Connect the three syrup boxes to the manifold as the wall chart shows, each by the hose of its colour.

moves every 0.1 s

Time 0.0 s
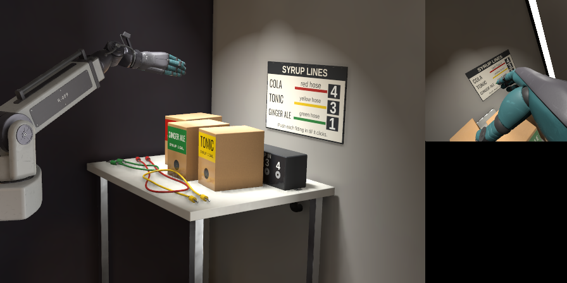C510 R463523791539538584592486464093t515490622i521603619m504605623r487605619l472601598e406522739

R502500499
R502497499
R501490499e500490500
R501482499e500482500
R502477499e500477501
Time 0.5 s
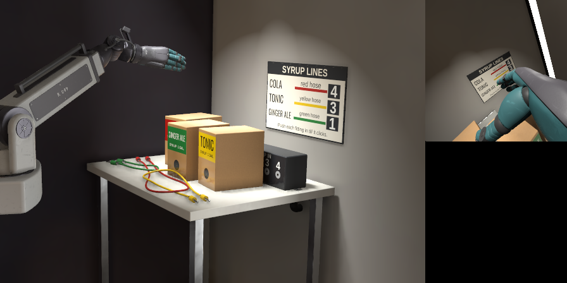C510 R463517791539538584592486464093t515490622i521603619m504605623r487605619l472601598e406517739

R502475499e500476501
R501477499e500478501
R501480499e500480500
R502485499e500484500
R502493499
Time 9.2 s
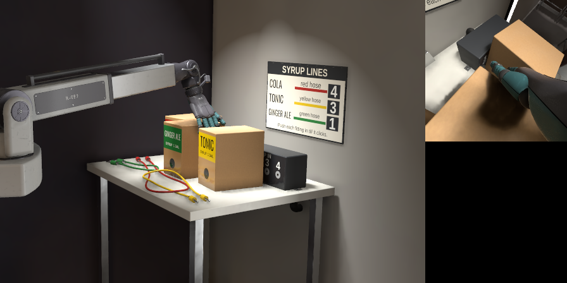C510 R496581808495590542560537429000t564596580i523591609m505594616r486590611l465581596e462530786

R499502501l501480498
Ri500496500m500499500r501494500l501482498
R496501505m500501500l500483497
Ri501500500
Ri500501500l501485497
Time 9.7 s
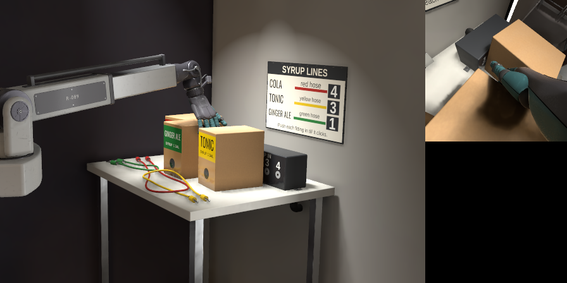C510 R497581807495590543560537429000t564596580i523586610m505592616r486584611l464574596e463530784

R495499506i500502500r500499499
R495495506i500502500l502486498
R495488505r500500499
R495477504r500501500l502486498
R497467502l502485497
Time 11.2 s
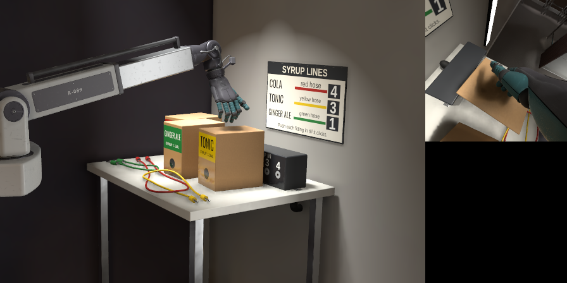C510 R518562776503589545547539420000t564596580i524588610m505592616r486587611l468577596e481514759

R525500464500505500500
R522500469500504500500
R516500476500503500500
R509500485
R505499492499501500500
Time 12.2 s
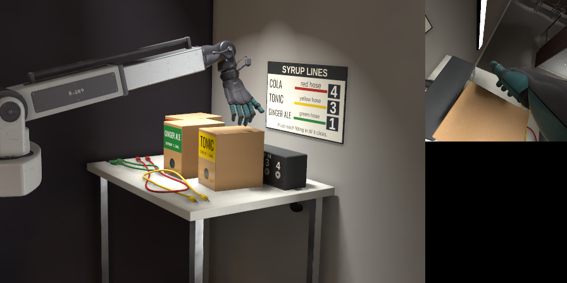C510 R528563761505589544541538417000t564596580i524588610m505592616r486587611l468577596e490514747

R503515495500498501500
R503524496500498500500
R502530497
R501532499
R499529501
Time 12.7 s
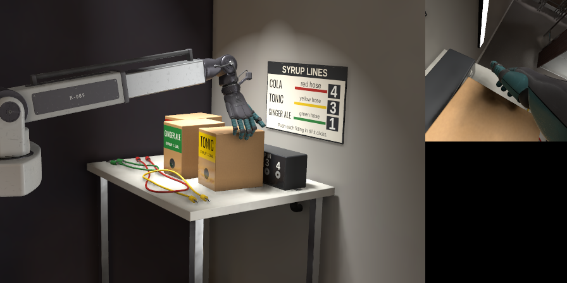C510 R529576760504590544543539418000t564596580i524588610m505592616r486587611l468577596e491525746

R498523504
R495514510
R493505515
R490501517
R488502520l499494501
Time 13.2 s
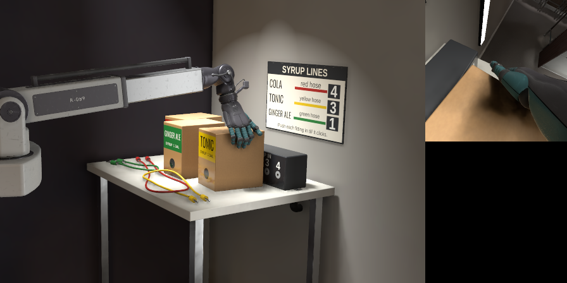C510 R527582764504590543544538418000t564596580i524590610m505594616r487592611l468585595e489531750

R486503523r500495500l498490501
R484503525r500492500l498487501
R484503525i499496500m500497500r500491500l498486501
R486502522i499496500m500497500r500492500
R488502519i500495500r500493500l499488500
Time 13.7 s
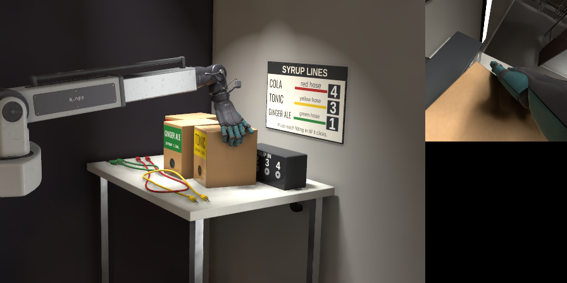C510 R520582772504590543544537418000t564596580i523592610m504594616r486590611l466581596e483531758

R490502517m501497500r501492500l500488500
R494502512i501493500l500487500
R498502507m501496501r501492500l500487500
R501502503i501493500r501492499l499488499
R501501501l500489499
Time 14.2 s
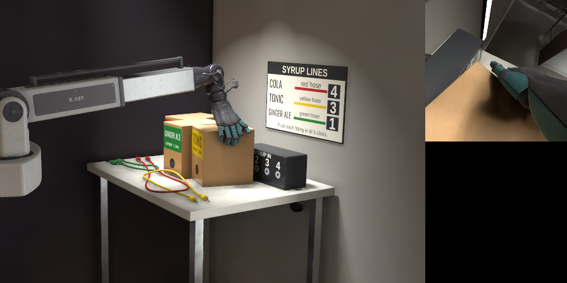C510 R519583774504590544544538419000t564596580i523589610m505591616r486586611l466576597e482531758

Rr501495499
R500500503m500502500r501497500
Rr501498500l501493499
R499500504i500498500r501499500l501494499
R499499503i500499500m499501499r501500500l501495499
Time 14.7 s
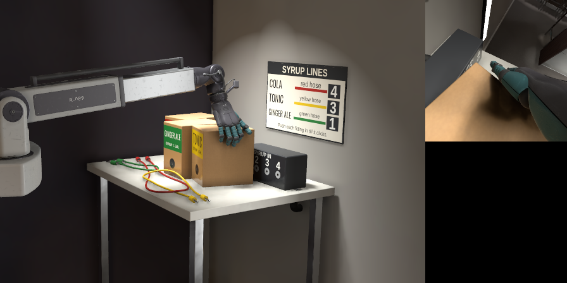C510 R519583773504590544544538419000t564596580i524586610m505592616r487583610l466573596e482531758

R500495500500502500500r500501500
R501491495500503500500i500499500l501496499
R503487484500506500500i499500500r499502500
R504486471500510501500i500502500r499502500l501498499
R504489461500513501500i500503500r500502500l501504500
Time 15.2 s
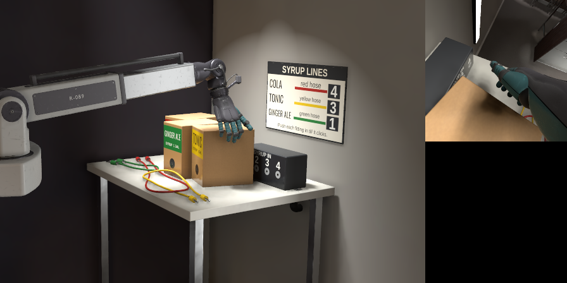C510 R520577765508590544534539414000t564596580i523587610m504593616r486586610l467570595e483527753

R503493456500516500500l500506501
R502496457500516500500r500501500l500506501
R502496460499516500500
R502497471499512500500
R501498481500507500500
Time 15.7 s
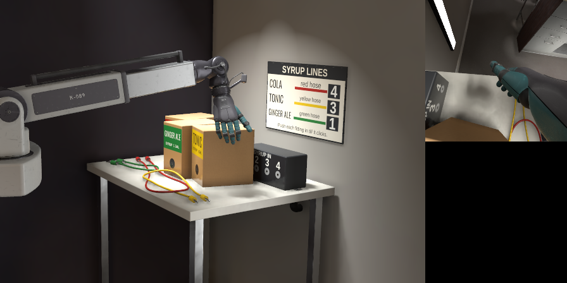C510 R521575745519590540512538408000t564596580i523589610m504593616r486587610l467577596e484525738

R501499491500503500500
hold
R501500499
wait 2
Rt507491505i499502503m500496500r500499500
Rt511464523i496508508m500479498r500488499l501495500
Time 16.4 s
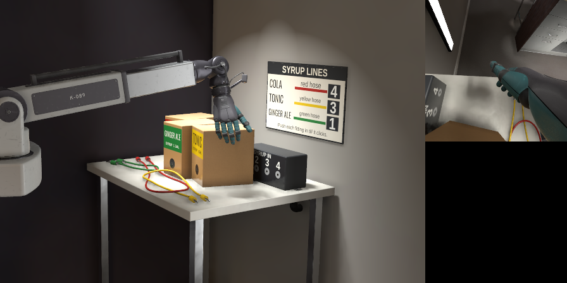C510 R521575743520590539509538408000t565596580i523589610m504593616r486587610l467577596e484525737

Rt495434538i494512509m500462489r502467492l503484498
Rt459416536i494511505m501455477r503456480l509467490
Rt447430519m502467479r504461471l513464477
Rt459459503m501485487r503479480l515477478
Rt478481497m501495492r502493490l509492489
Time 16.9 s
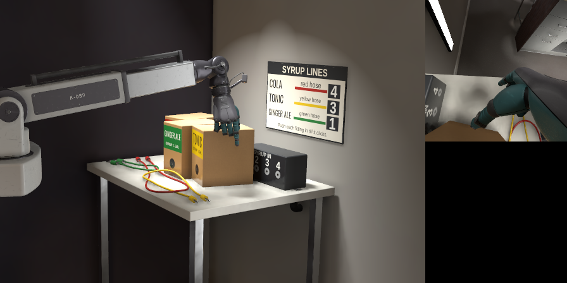C510 R521575743520590539510538408059t525497624i516603619m506540593r490535584l480536577e484525737

Rt490493498m501497494r500499497l502497496
R501500498t495498499i500499500r500497495l501499497
R501502494499502500500t498504499i499496501m500498498l501499497
R501504487499505500500t499508500i499493502
R500506477498508499500t500510500i500491503
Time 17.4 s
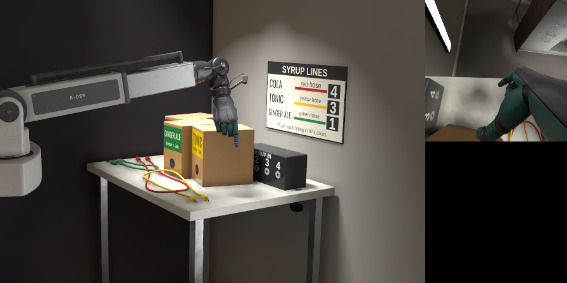C510 R521576741522590538506537408057t515495622i515599620m506536587r491531579l482532571e484526735

R500508468496511498500t500510500i500493502
R500511461495514498500t500511500i500493502
R501513457494516498500t500511500i500492501
R501513455494516498500t500509500i500491501
R501513454493516499500t500506500i500490501
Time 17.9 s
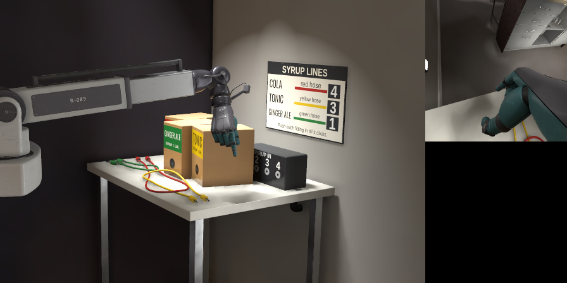C510 R522582719533591523483529406035t515511622i516586623m506536587r491531578l482532571e484532724

R501513454493517499500t500505500i500490501
R501513455493517499500t500504500i500489500
R501513454493516500500t500505500i499492500
R502514455494516500500t500506500
R502514455494517501500t500507500i500495500
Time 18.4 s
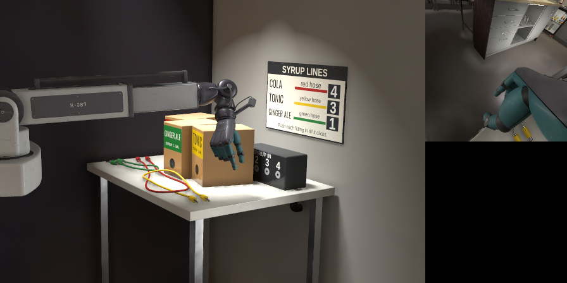C510 R522589696538592502458520412021t515518622i515572623m506536587r491531578l482532571e489541711

R502513454493517501500t500507500
R502514454493516501500t500502499i501492499m500500499r500500499
R502514454493516502500t501512496i502484497m500499496r500499496l501500497
R502514453493516502500t500502500i500501500m500501500r500500499l501500500
R502513455494516502500i499507501m500500501l500500501
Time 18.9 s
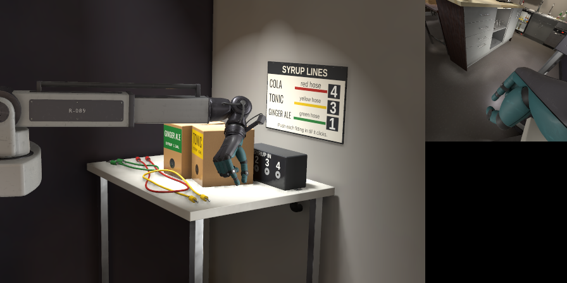C510 R522597667532592478429508430002t516530620i516559622m506536585r491531577l482532569e499551695

R502512459495515503500
R502511464495512503500m500500501
R502508474496509502500
R501505484498506501500
R501502492
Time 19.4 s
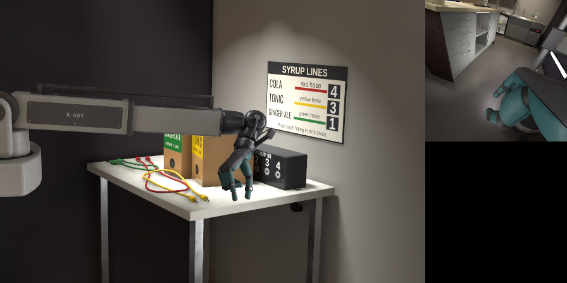C510 R523602649523591465416500446011t515527622i515569623m506536587r491531578l481532570e508557682

hold
R500500500
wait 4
R501501500
hold
R500500500
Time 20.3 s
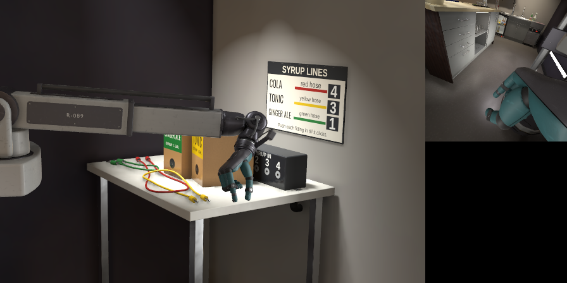C510 R522603649523591465416500446011t515527622i515569623m506536587r491531578l481532570e508558682

hold
hold
R501500500 B500503500
B500513500
B501527500
B502539500
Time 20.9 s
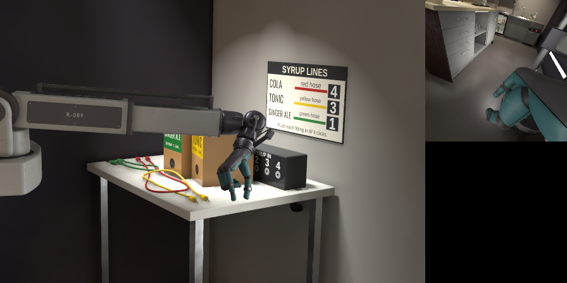C510 R521603654523591465416500446011t515527622i515569623m506536587r491531578l481532570e507558688

B502549500
B502554500
B502555500
B502553500
B502547500
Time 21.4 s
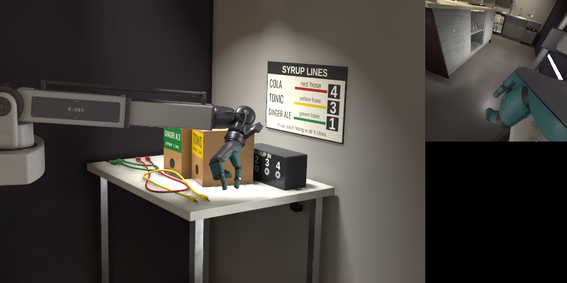C510 R516602683523591465416500446011t515527622i515569623m506536587r491531578l481532570e501558716

B501538500
B501525500
B500510499
hold
hold
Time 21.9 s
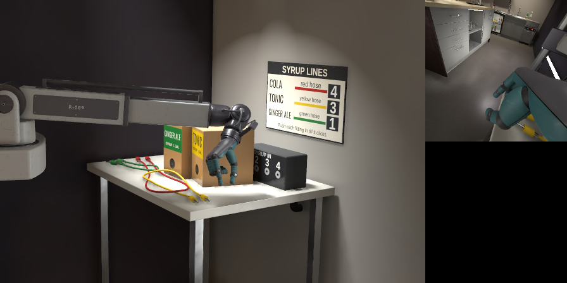C510 R514603694523591465416500446011t515527622i515569623m506536587r491531578l481532570e499558726

hold
hold
hold
hold
R497502504501500500500
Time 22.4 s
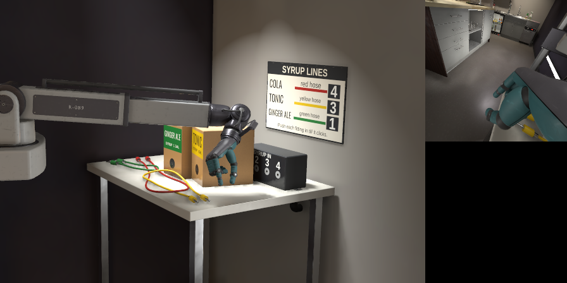C510 R513603694523591465416500446011t515527622i515569623m506536587r491531578l481532570e499558726

R493504510502500499500
R487506519504499499500
R481508527506499499500
R477510534507499499500
R475511538507500499500
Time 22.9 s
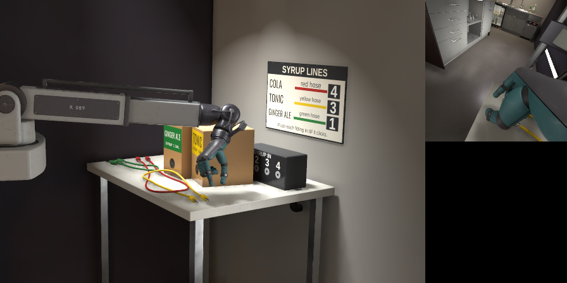C510 R505606706525593473417507445011t515527622i515569623m506536587r491531578l481532570e489558734

R477512536507500500500
R480513530507500501500
R487511521505500501500
R492507512504500501500
R497504505
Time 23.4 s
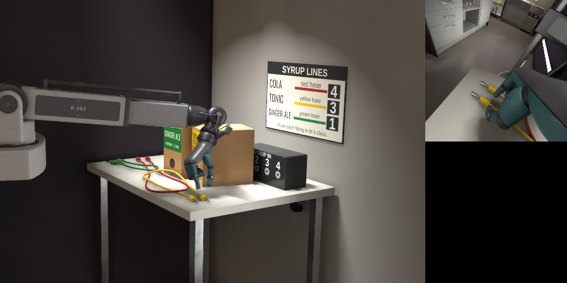C510 R496612721526595482417512446011t515527622i515569623m506536587r491531578l481532570e480561742

hold
R501500500
hold
R500500499
R501502496
R503505493499501500500
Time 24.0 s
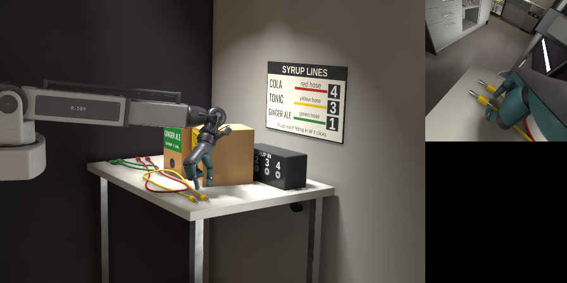C510 R496613721525595483417512446011t515527622i515569623m506536587r491531578l481532570e480561742

R504509490
R504512490499500501500
R503513493
R502512497
R501509499
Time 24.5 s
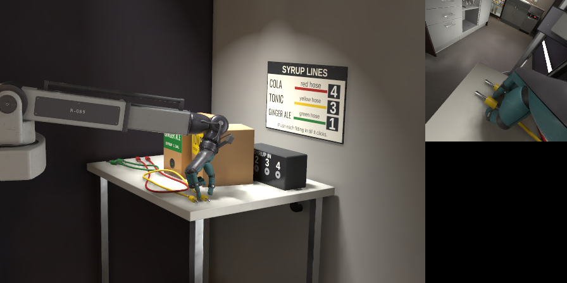C510 R497619717524595481416511446011t515527622i515569623m506536587r491531578l481532570e482567739

R500506499
hold
hold
R501500500
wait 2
R500502500
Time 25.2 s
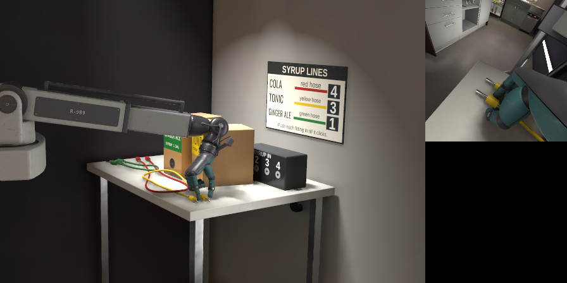C510 R497621717524595481416511446011t515527622i515569623m506536587r491531578l481532570e482568739

R500503499
R501503499
hold
hold
R501502500
R501501500
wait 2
Rt500505500i500495500
Rt500506500i500494499
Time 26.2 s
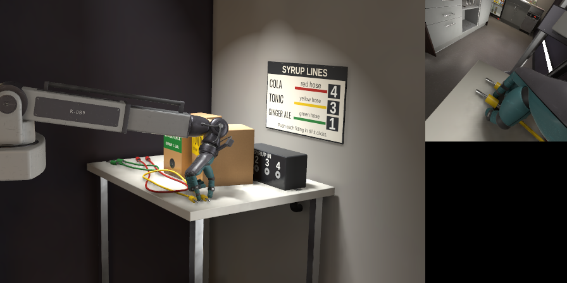C510 R497621717524595481416510446010t515527622i515568623m506536587r491531578l481532570e482568739

Rt500506500i501494499
R501500499t500505500
Rt500501499i500504500
Rt501509496i501495499m500499498r500500498l501500499
Rt502516493i502485496m500498496r500499496l502499496
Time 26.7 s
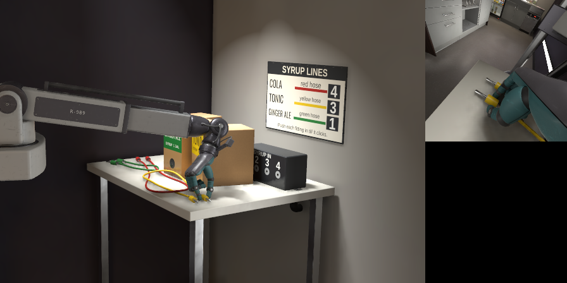C510 R497621717524595481416511446001t515534621i516565622m506536587r491531578l481532570e482568739

Rt502520491i503479494m500498496
R501498500t502518492m500498496r500499496l502500496
R501494500m500498496r500499496l502500496
R500489500m500499496r500499496l501500496
R500483499m500499496r500499496l501499496
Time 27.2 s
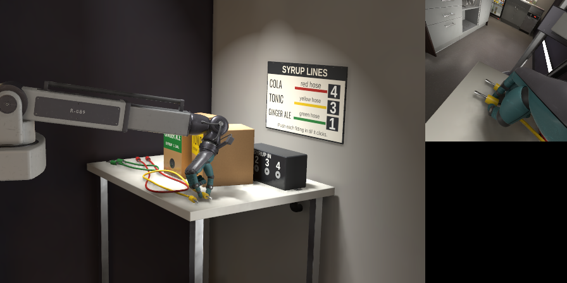C510 R497619717524595481416511446000t515536621i516563622m506533581r491530573l483531563e482566739

R501483499m500499496r500499496l501500496
R501487499m501499496r500499496
R501492500m501499496r500499496l500500498
Rm500499496r500500496l500500498
hold
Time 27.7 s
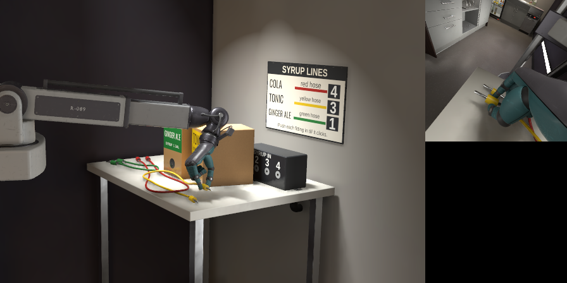C510 R497612717524595481416511446000t515536621i516563622m507532574r492528567l483531558e482561739

Rt503517493m500500497r500500497
hold
R500499500500499500500
R498498502500497500500m500501498r500501497
R495497506501494499500
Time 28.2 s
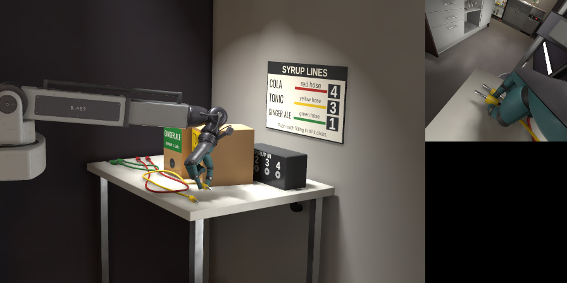C510 R497612718525595482418511444000t515536621i516563622m507532571r492528565l483531556e481561740

R492495510502490498500
R490494514503486498500
R488495517503484498500
R487495518503484498500
R487496519503483498500
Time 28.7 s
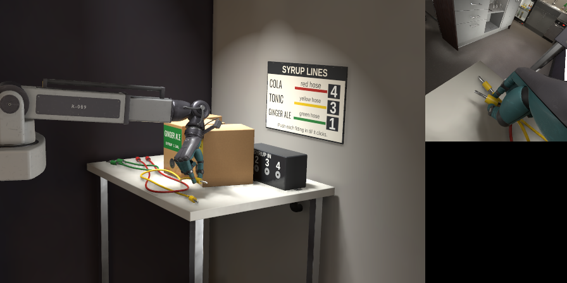C510 R490609728532595495437517424000t516536621i516563622m507533570r492529564l483531556e467557745

R488497520503483498500
R488498521503483499500
R488500521503483499500
R488501520503483499500
R488501521503483499500
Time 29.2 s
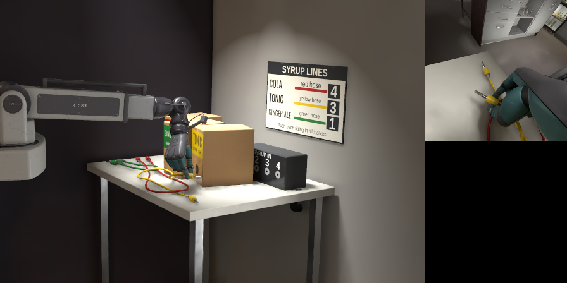C510 R483609740534594510466522409000t516536621i516563622m507533570r492529564l483531556e451555751

R489501522504482499500
R490501522504482500500
R491501521503483500500
R492501522503483500500
R492502523504483500500
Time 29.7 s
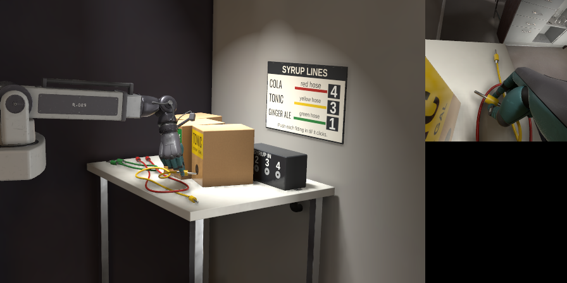C510 R477609754528592526498528404000t515536621i516563622m507533570r492529564l483531556e439555755

R494502523504483500500
R496502523503483500500
R498502522503484501500
R499502520503485501500
R500501516503488501500
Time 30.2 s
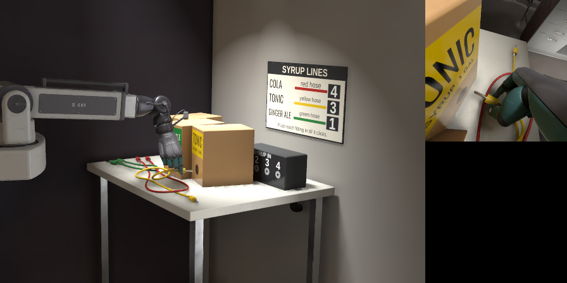C510 R475610766517591538526533409000t515536621i516563622m507533570r492529564l483531556e434555759

R501501511502492500500
R501501505501496500500
R501500501
hold
R501500499501500500500
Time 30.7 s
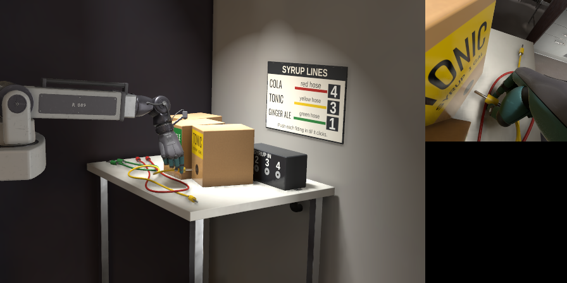C510 R475610769515590540531534411000t516536621i516563622m507533570r492529564l483531556e434555760

hold
hold
Rt502516494i503480494
hold
R503500500
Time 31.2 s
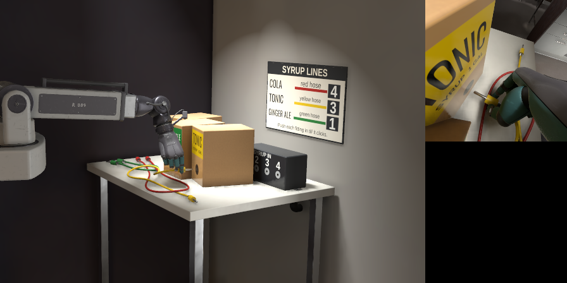C510 R475611769515590540531534411000t515535621i517562622m507533570r492529564l483531556e434555759

R505500500
R507501500t503518492
R507501501
R507501501
R507500501
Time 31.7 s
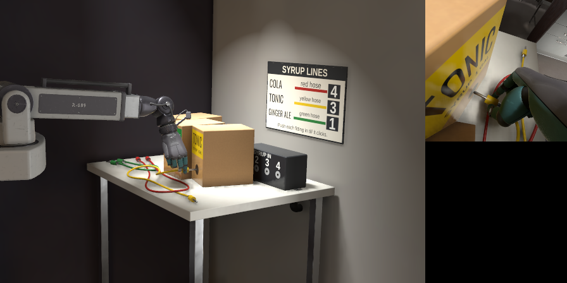C510 R478611769515590540531534411000t515535621i517562622m507533570r492529564l483531556e437556760

R506500501
R505500501
R504500500
R503500500
hold
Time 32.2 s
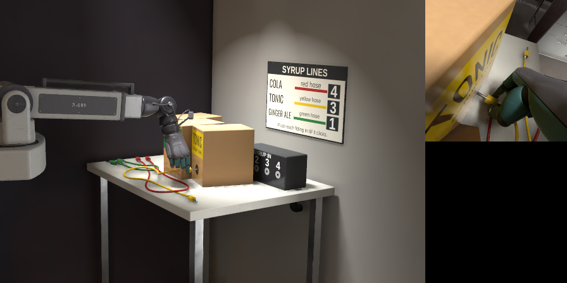C510 R480611770515590540531534411000t516535621i517563622m507533570r492529564l483531556e439556761

hold
hold
hold
Rt503517494
Rt503520492i502478492
